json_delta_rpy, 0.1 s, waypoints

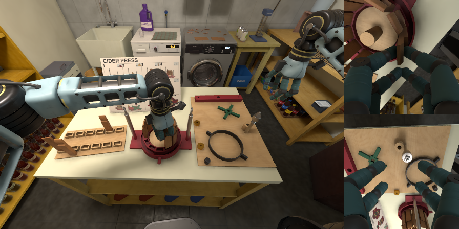R 499 -449 1104, 0 1 -100, -99 15 1, 45, tips 19 -30 131, 19 30 131, -19 30 131, -19 -30 131. L 422 -5 1003, 2 1 -100, -92 -39 -2, 2, tips 19 8 131, 19 -11 131, -19 -5 130, -19 6 130. Base. Head -6 48. Camera 133 -11 1426, 67 -7 -74, -11 -99 0

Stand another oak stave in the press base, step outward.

{"right": {"position": {"x": -0.1, "y": 0.4, "z": 0.2}, "rotation": {"roll": -0.1, "pitch": -0.1, "yaw": 0.1}, "thumb": {"thumb_x": 0.0, "thumb_y": -0.8, "thumb_z": -0.1}, "index": {"index_x": 0.0, "index_y": -0.1, "index_z": 0.0}, "middle": {"middle_x": 0.0, "middle_y": 0.3, "middle_z": 0.0}, "ring": {"ring_x": 0.0, "ring_y": 1.4, "ring_z": -0.8}}, "left": {"position": {"x": -1.1, "y": 2.0, "z": -10.1}, "rotation": {"roll": 0.0, "pitch": 0.0, "yaw": 0.1}, "grip": 0.00, "thumb": {"thumb_x": 0.0, "thumb_y": -15.4, "thumb_z": -8.4}, "index": {"index_x": 0.0, "index_y": 25.3, "index_z": -13.9}, "middle": {"middle_x": 0.0, "middle_y": 21.7, "middle_z": -13.1}, "ring": {"ring_x": 0.0, "ring_y": -20.5, "ring_z": -12.8}}, "base": {"forward": -0.1, "left": 0.4, "turn_left": 0.0}}
